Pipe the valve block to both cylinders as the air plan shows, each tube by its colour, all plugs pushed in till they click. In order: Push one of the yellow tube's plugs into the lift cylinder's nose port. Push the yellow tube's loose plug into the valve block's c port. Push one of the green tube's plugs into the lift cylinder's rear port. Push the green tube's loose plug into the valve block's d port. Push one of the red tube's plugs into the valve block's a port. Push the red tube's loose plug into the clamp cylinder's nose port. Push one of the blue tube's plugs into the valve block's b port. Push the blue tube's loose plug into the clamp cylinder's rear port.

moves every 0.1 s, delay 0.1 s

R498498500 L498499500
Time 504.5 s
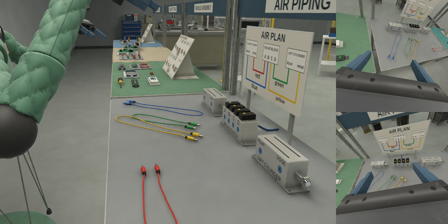C518 R490494497581550532536501407110e417554395 L416527633580553471474487404110e319589716

Re498495497
Re494490492
Re492486490
Re492485490
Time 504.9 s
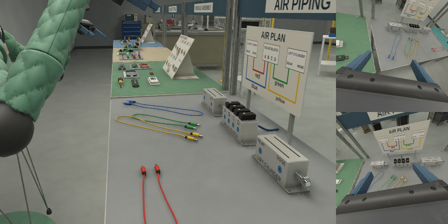C518 R490494497581550531536501407110e416552394 L416527632580553471474487404110e319589716

Re492486491
Re492486491
Re493486492
Re494488493
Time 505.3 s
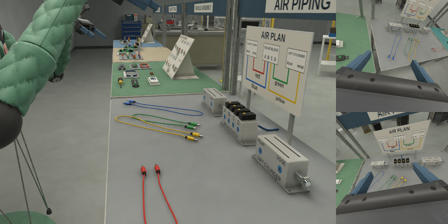C518 R490494497581550532536501407110e412547390 L416527632580553471474487404110e319588716

Re494488493 L499498501
Re494487494
Re494488494
Re495488495
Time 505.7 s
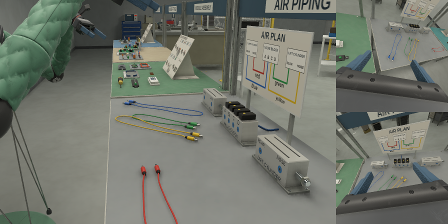C518 R490494497581550531536501407110e409543387 L416527633580553471474487404110e319588716

Re495488495
Re495488495
hold
Re496489496
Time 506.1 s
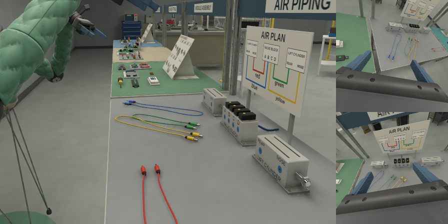C518 R490494497581550531536501407110e407539385 L416527633580553471474487404110e319588716

hold
Re496489496
Re496490496
Re496490496
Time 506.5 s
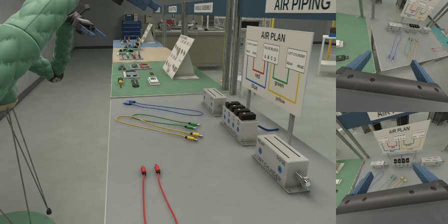C518 R490494497581550532536501407110e405536383 L416527633580553471474487404110e319588716

Re496491496
Re496488497
hold
Re498491498
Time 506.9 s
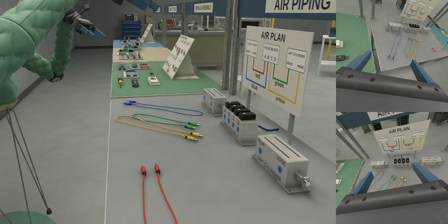C518 R490494497581550531536501407110e403532382 L416527633580553471474487404110e319588716

Re497491497
Re497488498
hold
Re497492497
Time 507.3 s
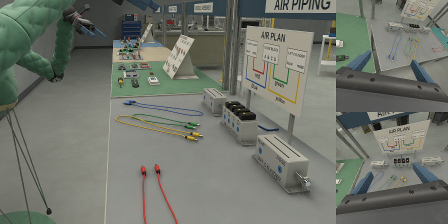C518 R490494497581550531536501407110e401529381 L416527633580553471474487404110e319588716

Re497490498
hold
R498498501e500493500
hold
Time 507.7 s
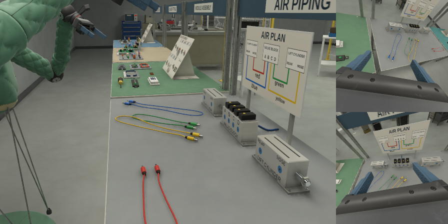C518 R490494497581550531536501407110e399526380 L416527633580553471474487404110e319588716

hold
hold
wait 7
Re500493500
hold
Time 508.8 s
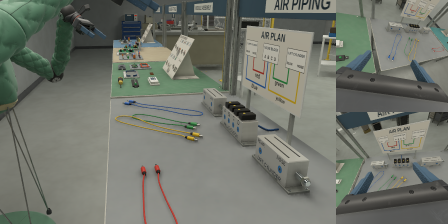C518 R490494497581550531536501407110e399525379 L416527633580553471474487404110e318588716

hold
hold
hold
R500503500500501501460
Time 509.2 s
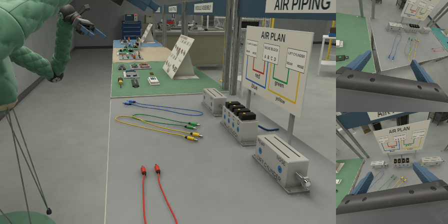C518 R490494497581550531536501407110e398524379 L416527633580553471474487404110e319588716

R502510500501502503460
R505522501502504507460e508504504
R508532501502507510460e513507506
R512544501502510513460e517509508
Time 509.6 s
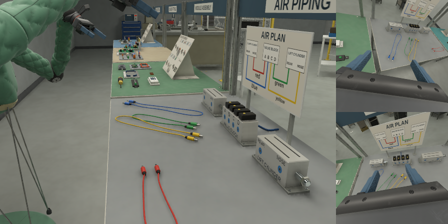C518 R492501497578555529531505405061e399525379 L416527633580553471474487404110e319588716

R515553500502512514475e518508510
R516557500502513515500e518508509
R515558500502514515500e517499508
R515558500501514514500e518493509
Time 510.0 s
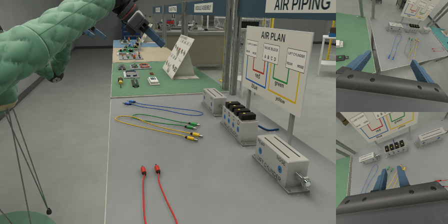C518 R499524497569570518512513402028e405529383 L416527633579553471474487404110e319588716

R515559501500515513500e520487509
R516559500500516513500
R516560500500516513500
R516557500499516511500
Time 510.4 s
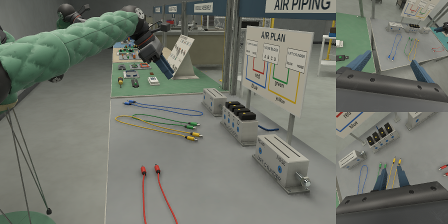C518 R506551497556583504487514402028e412525386 L416527633580553471474487404110e319588716

R516558500498516511500
R515557500498517510500
R514552500497517509500e537462529
R511546500497515508500e537458532
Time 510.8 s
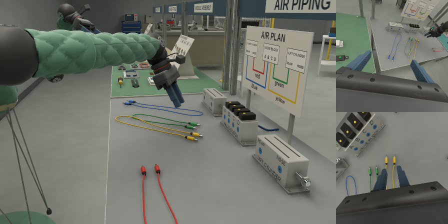C518 R514576497542590490462508408028e424515393 L416527633580553471474487404110e319588716

R509534499497512506500e533463532
R505523499498509504500
R503513500499505503500
R500505500500502501500
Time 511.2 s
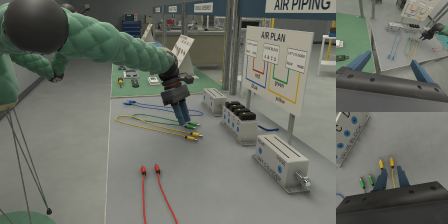C518 R518591497532593481447500415028e436502404 L416527633580553471474487404110e319588716

hold
hold
hold
hold
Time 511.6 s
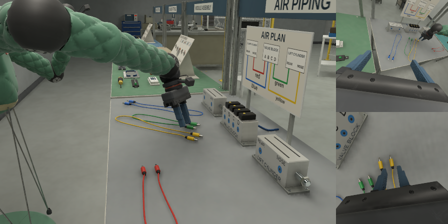C518 R518592497531593480446500416028e437501405 L416527632580553471474487404110e319588716

hold
R498496500
hold
hold
hold
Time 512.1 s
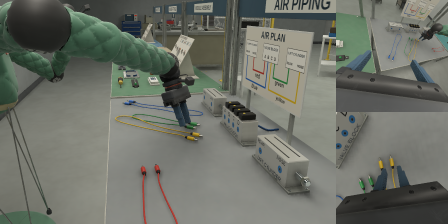C518 R518591497531593480446500416028e437501405 L416527633580553471474487404110e319588716

R500503500
R503509498e510489512
R505515496e512485515
R506518495
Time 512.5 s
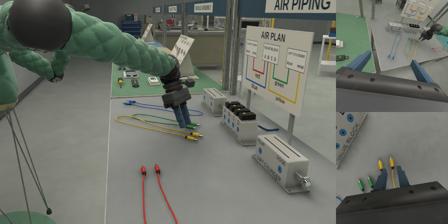C518 R519594497531593480446500416028e438500406 L416527633580553471474487404110e319588716

R506519495
R505516496
R503511497
R501505499500500500500
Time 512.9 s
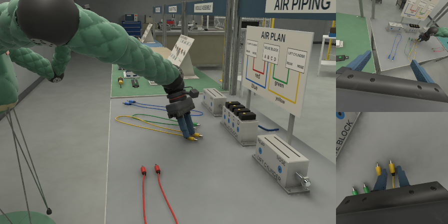C518 R522602495531593480446500416028e441498410 L416527633580553471474487404110e319588716

hold
hold
hold
R499498500500500500472
hold
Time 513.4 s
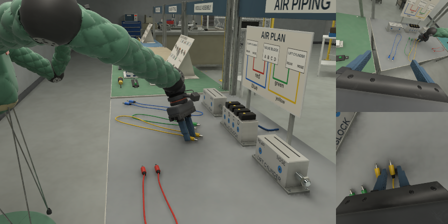C518 R522604494531593480446500416028e441498410 L416527633580553471474487404110e319588716

hold
R498498500
hold
hold
R499495500
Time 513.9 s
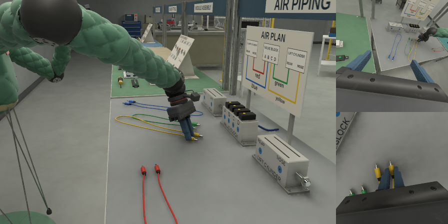C518 R522604494531593480446500416012e441498410 L416527633580553471474487404110e319588716

R499489500
R500479496
R503467489499499500500
R507463479499497500500
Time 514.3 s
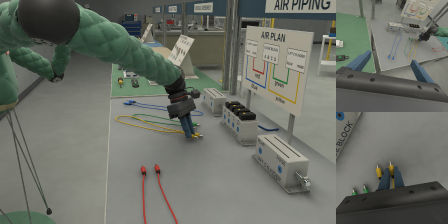C518 R523600494531593480446500416012e440498409 L416527633580553471474487404110e319588716

R512464469499494501500
R515475458499491501500
R517485449499487501500
R517494444499485500500
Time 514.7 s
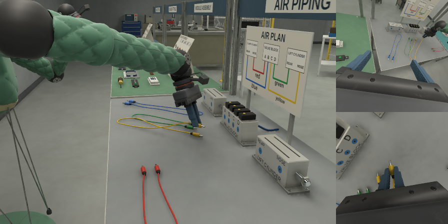C518 R528586481531593482453499412012e429506398 L416527633580553471474487404110e319588716

R518497442499485500500
R517498442499485500500e478534487
R518498443499484500500
R519498444500484500500
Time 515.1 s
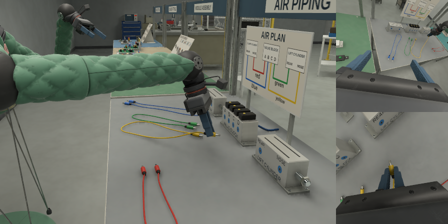C518 R536585457533594489474498403012e416528388 L416527632580553471474487404110e318588716

R522498445500484499500
R525502447500484499500
R528506451501484499500
R528510464501486499500
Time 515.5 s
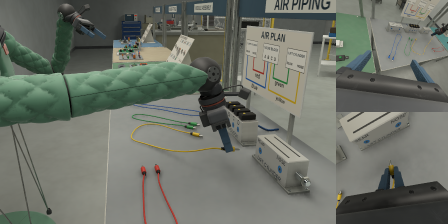C518 R546586433535594498498498400012e410536386 L416527633580553471474487404110e318589716

R527515475501488498500
R524513486500492498500 L498499501
R518509494500496499500
R512503499500498499500
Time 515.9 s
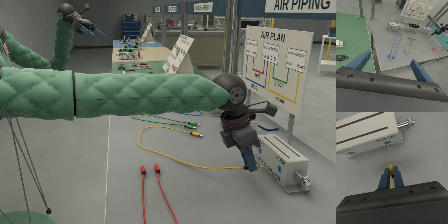C518 R558593421535593505515500401012e415529388 L416527633580553471474487404110e318589716

R507499501
R504497502
R503497502
R502498501
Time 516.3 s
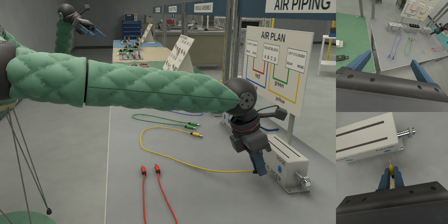C518 R563594421536593506517500401012e420521391 L416527632580553471474487404110e318589716

hold
hold
hold
hold
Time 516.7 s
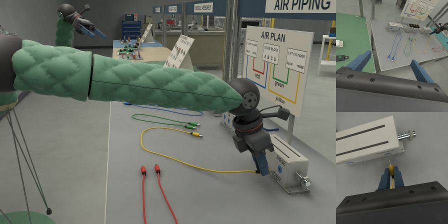C518 R564594421536593506517500401012e422518392 L416527633580553471474487404110e318589716

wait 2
R496497501
R495496500
hold
R497497500
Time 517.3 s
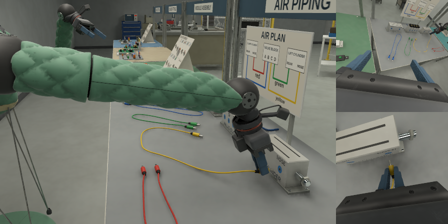C518 R564594421536593506517500401012e421519392 L416527633580553471474487404110e318589716

hold
hold
R499497501
R500497501
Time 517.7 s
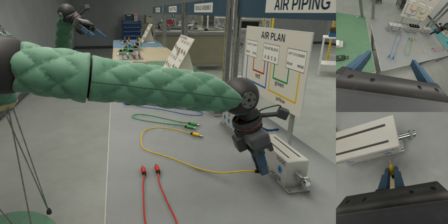C518 R564594421536593506517500401012e422518392 L416527633580553471474487404110e318589716

R501497501
R502498500
R503497500
R502497501
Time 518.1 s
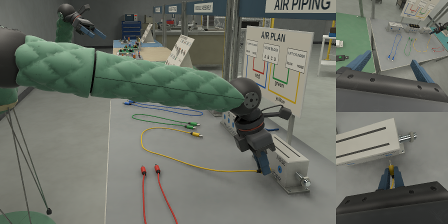C518 R565594422536593506517500401012e424515393 L416527633580553471474487404110e318589716

R502497501
R502497501
R502497501
R502496501
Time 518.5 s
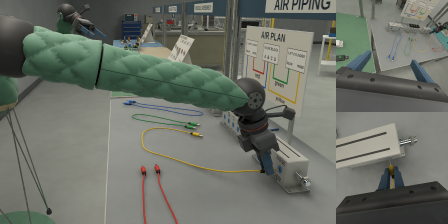C518 R568594422536593506517500401012e427511396 L416527633580553471474487404110e318588716

R502497501
R502498501
R503497501
R503497501
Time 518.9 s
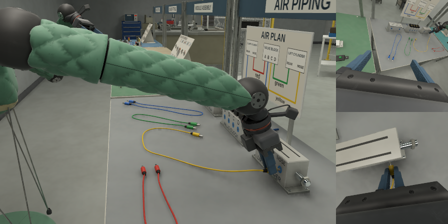C518 R569594422536593506517500401012e429507398 L416527633580553471474487404110e318588716

R504497500
R503497500
R504497501e512494511
R505497501
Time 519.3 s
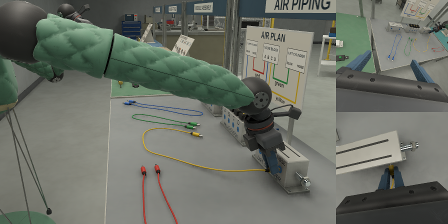C518 R571594423535593506517500402012e431505400 L416527633580553471474487404110e318589716

R506497501
R505497501
R498497501500500500500
R498497500500500499500
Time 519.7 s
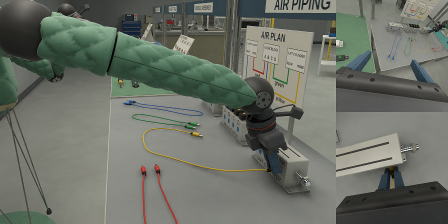C518 R572594423535594506517500401012e433504401 L416527632580553471474487404110e319589716

hold
hold
hold
hold
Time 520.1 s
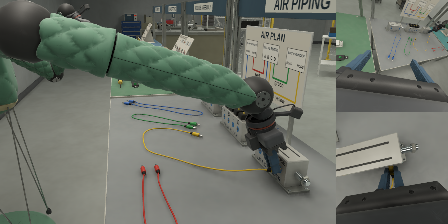C518 R572594423535594506517500401012e432505401 L416527632580553471474487404110e318589716

R498497500
R497497500
R497497500500500499500
hold
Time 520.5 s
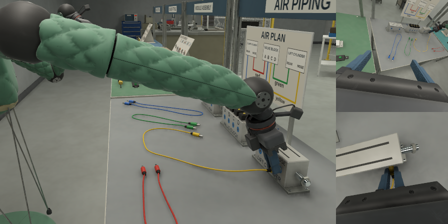C518 R572594423535593506517500401012e432505400 L416527633580553471474487404110e318589716

hold
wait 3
R496497499
hold
hold
